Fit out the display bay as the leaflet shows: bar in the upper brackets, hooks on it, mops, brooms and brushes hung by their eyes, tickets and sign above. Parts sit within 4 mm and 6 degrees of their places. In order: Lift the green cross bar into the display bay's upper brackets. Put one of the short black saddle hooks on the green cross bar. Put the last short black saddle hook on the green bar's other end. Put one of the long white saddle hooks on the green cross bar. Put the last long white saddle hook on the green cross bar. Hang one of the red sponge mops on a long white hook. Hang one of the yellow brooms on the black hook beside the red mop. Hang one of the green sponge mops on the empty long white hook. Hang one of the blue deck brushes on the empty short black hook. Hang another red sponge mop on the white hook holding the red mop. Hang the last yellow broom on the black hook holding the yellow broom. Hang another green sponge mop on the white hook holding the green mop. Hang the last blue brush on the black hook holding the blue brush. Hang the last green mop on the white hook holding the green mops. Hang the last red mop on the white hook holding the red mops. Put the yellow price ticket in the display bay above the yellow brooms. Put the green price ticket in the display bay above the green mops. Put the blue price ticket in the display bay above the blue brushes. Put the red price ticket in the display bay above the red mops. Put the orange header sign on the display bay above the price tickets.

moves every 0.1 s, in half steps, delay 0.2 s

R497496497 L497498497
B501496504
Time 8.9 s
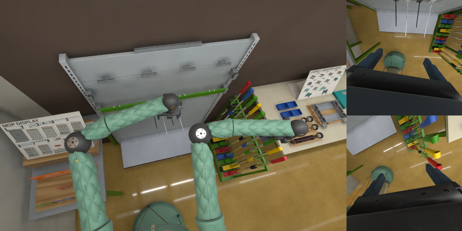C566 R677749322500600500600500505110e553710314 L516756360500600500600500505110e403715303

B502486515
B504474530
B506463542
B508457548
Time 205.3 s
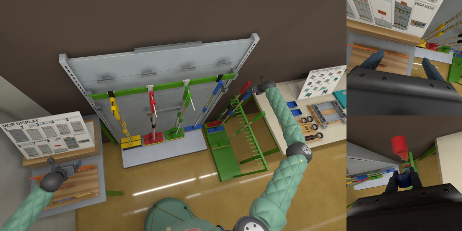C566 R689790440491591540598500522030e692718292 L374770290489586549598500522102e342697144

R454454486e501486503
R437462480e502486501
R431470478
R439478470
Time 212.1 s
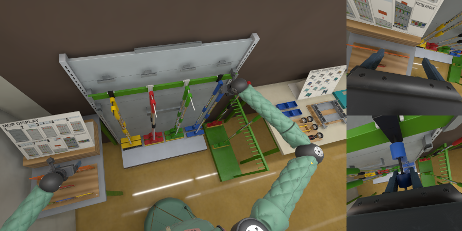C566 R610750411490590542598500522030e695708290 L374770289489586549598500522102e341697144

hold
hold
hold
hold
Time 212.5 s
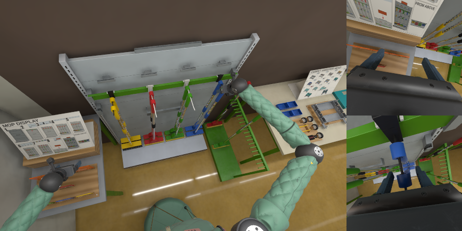C566 R610751411490590542598500522060e695708290 L374770289489586549598500522102e342697144

R502490495
R503476488
R509454475
R517430462
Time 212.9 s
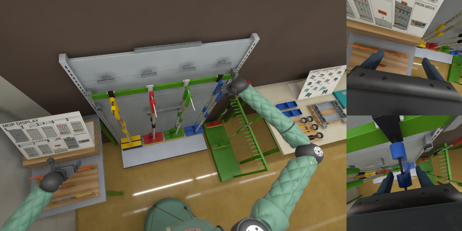C566 R610750411490590542598500522060e695708290 L374770290489586549598500522102e342697144

R534428449
R555444441
R574468437
R586486436
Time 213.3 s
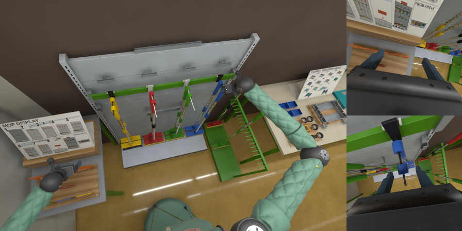C566 R614737403491590542598500522060e703703281 L374770290489586549598500522102e342697144

R593498439500500500500
R597506440
R598512443
R598520452
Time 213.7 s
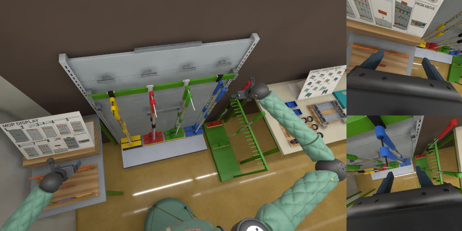C566 R629735391491590542598500522060e711700268 L374770289489586549598500522102e341697144

R600532464
R600542473
R596548482
R594554490
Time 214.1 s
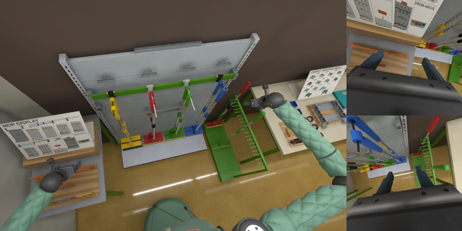C566 R650739381491590542598500522060e719694248 L374770289489586549598500522102e341697145

R594558496
R592564500e507502485
R586564504
R586564508
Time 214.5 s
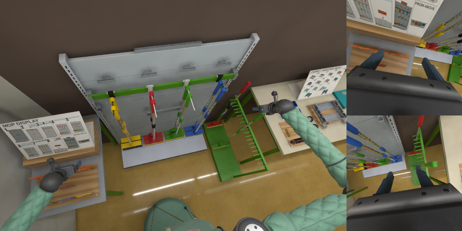C566 R673753378490590542598500522060e722690237 L374770290489586549598500522102e341697145

R586568508498500499500
R581566510
R569556507
R555542505
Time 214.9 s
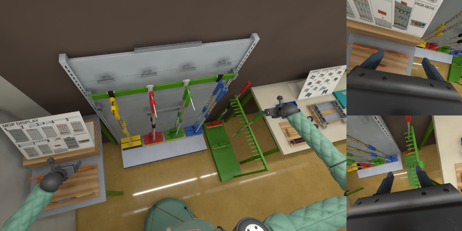C566 R689766380490591541598500522060e723691236 L374770290489586549598500522102e341697145

R531522503
R515510500
R503500497
hold
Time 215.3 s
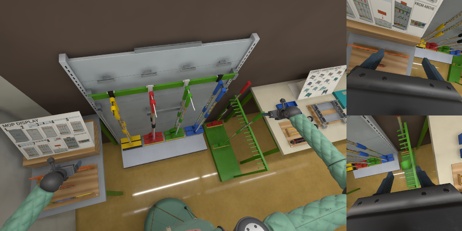C566 R702776382490591541598501522060e722692238 L374770290489586549598500522102e341697145

R499496497
hold
hold
hold
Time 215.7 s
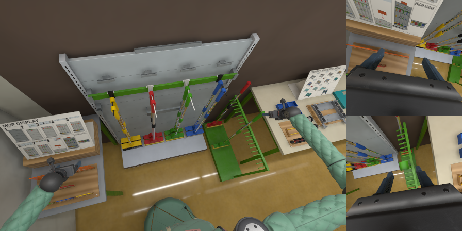C566 R702777382490591541598500522060e722692238 L374770289489586549598500522102e341697145

hold
hold
R495494496
hold
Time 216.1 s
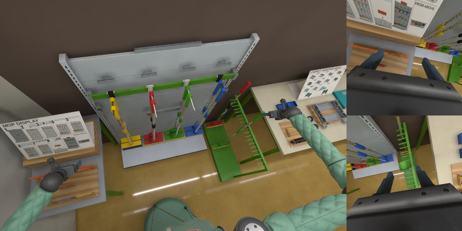C566 R702777382490591541598500522060e722692238 L374770290489586549598500522102e341697145

hold
hold
hold
hold
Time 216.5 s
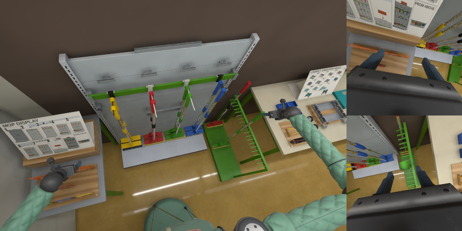C566 R702777382490591541598500522060e722692238 L374770290489586549598500522102e341697145

hold
R497508503
R495524511
R493548521
